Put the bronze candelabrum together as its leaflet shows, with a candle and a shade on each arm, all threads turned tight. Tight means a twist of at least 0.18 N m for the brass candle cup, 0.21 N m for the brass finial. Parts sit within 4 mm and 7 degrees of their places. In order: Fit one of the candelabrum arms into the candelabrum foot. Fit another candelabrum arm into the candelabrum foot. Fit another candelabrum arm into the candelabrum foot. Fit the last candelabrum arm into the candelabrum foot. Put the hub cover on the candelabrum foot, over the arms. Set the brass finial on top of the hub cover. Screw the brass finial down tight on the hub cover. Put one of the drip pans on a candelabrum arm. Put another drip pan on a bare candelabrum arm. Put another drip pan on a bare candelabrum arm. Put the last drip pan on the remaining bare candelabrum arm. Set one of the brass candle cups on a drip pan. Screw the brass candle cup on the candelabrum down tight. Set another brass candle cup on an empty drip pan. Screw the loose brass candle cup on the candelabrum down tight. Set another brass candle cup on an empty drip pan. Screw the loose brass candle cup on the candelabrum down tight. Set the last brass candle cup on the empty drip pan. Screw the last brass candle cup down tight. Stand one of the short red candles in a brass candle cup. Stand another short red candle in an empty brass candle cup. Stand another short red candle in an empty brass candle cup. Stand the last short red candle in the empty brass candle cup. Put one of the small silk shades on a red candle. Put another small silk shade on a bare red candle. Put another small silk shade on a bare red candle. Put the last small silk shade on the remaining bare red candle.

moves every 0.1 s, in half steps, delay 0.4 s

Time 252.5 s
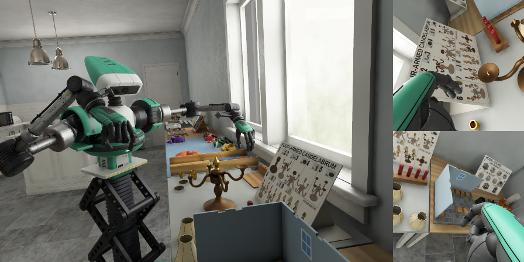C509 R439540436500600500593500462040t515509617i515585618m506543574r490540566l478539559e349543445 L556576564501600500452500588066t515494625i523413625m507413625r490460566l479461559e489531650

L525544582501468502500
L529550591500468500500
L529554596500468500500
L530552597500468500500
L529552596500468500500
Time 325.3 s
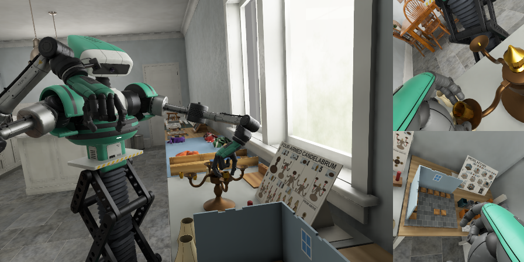C509 R443520402500600500593500462040t515509617i515585618m506543574r490540566l478539559e354524412 L523586495500600500600500509036t515478624i523427625m507428625r490459563l479461557e499530560

L498498501497392499500
L498498501497392499500
L498498501498398501500
L497498499498404501500
L497500499498408501500
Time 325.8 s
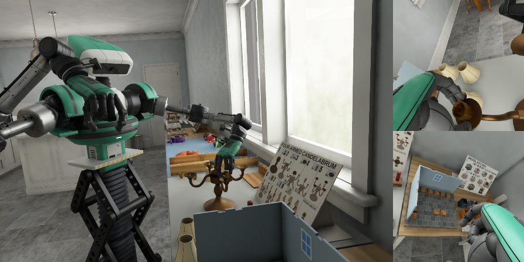C509 R443520403500600500593500462040t515509617i515585618m506543574r490540566l478539559e354524412 L523586495500600501563499578036t515478624i523427625m507428625r490460566l479461559e500532586

L497498499499410498500
L497500499500408500500
L499498498500402500500
L500498500500398500500
L502500499502394499500
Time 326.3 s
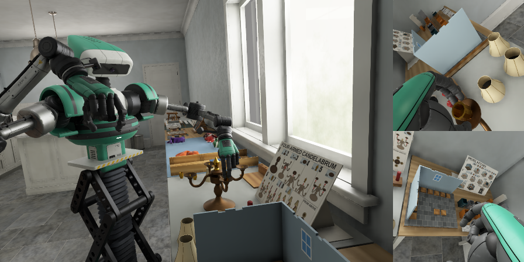C509 R443520402500600500593500462040t515509617i515585618m506543574r490540566l478539559e354524412 L523586496500600501480499598036t515478624i523427625m507428625r490460566l479461559e497530600

L502500499502392499500
L501500497502390499500e507532412
L500500500502394499500t500497500i500503500m500504500
L500498500502404499500t500496500i500509500m500505500
L498500501503420501500i500504500m500505500
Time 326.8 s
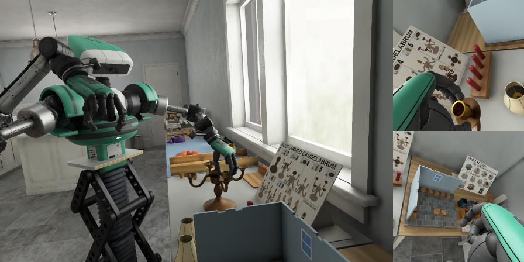C509 R443520402500600500593500462040t515509617i515585618m506543574r490540566l478539559e354524412 L523586496499600500411500546036t515478624i523427625m507428625r490460566l479461559e497536591

L498500501503448501500t500497500i500504500m500505500
L498500501503476501500t500497500i500499500
L498500501503500501500m500500499
L498500501501526502500t500499500i501500500m500501499
L500500500501564502500t500496499i500503499m499505498r500500499e510478558
